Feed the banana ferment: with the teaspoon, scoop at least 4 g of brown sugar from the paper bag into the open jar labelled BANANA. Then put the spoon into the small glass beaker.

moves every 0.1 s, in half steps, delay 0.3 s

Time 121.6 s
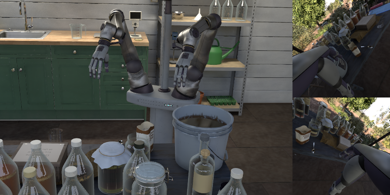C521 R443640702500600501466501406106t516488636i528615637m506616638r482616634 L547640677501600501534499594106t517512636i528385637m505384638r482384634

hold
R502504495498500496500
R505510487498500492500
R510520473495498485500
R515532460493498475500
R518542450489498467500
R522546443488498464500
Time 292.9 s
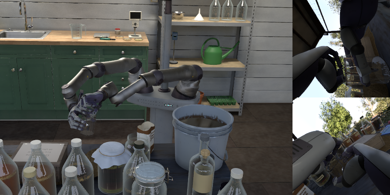C521 R432685641581525447449486415064t516513637i526593638m505593637r484594634 L432674632510543411586541530000t518459612i524442613m506464602r489472577

hold
L499498498t499502501i500494501m500500498r500497510
L497494499t499507500i501487501
L496494500t499505499i501489501r500497509
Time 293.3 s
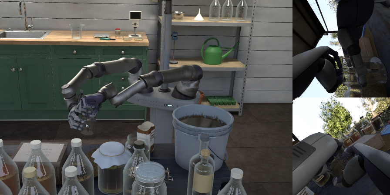C521 R432685641581525447449486415064t516513637i526593638m506593637r484594634 L432675632510543411586541530000t518459612i524442613m505464602r489472577

L495494498t499505500i500495500m500500498
L495496498m500500499
L494494501t500502501
L496494502
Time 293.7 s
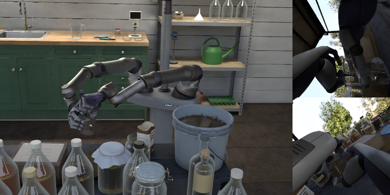C521 R432685641581525447449486415064t516513637i526593638m506593637r484594634 L432674632510543411586541530000t517464612i525432614m505464600r489470587

L499494503
L503486505
L501480511
L501474517
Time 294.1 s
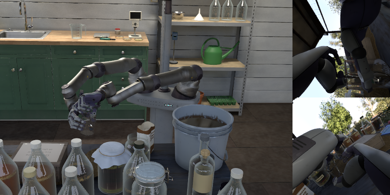C521 R432685641581525447449486415064t516513637i526593638m506593637r484594634 L430673632510544411586541530002t517466613i525431614m506464599r489469588

L501470522
L505462524
L506458528
L517446532
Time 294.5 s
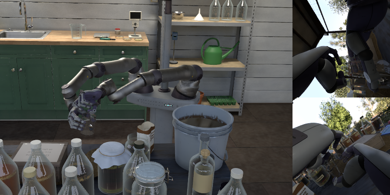C521 R432685641581525447449486415064t516513637i526593638m506593637r484594634 L430669634510543410586541530002t517466613i525431614m505464599r489469588

L526440532502500499500
L533436533
L535440532
L529450524
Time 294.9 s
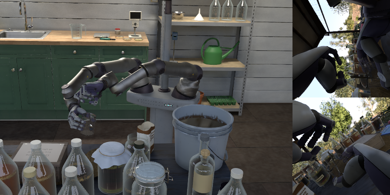C521 R432685641581525447449486415064t516513637i526593638m505593637r484594634 L432659640510543410586541530002t517466613i525431614m505464599r489469588

L518466516
L508486507
hold
hold
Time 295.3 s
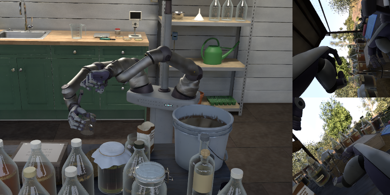C521 R432685641581525447449486415064t516513637i526593638m505593637r484594634 L439646647510543410586541529002t517466613i525431614m506464599r489469588

hold
R493504499500504500500 L508502494
R486506498499510498500 L520504486502496499500
R474512497498516496500 L536506474502494499500
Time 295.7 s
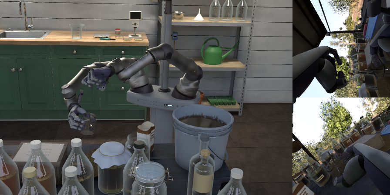C521 R432685641581525447449486415064t516513637i526593638m506593637r484594634 L440645647510544411586541530002t517466613i525431614m505464599r489469588

R464516495497522495500 L547510465502492499500
R459518493499526494500 L558514458504490498500
R456518492499528494500 L560514459504490498500
R456518492499528494500 L563512455504490498500
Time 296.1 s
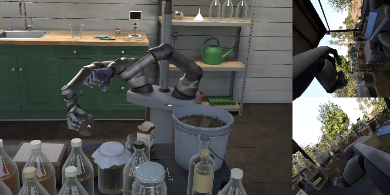C521 R429686640577524441443486419064t516513637i526593638m506593637r484594634 L444645645512544411586540532002t517466613i525431614m506464599r489469588

R455520492499530494500 L563514455504490498500
R455516492500528496500 L562514458504490498500
R455516492502528495500 L564514457504490498500
R455516492501528493500 L563514460504490498500
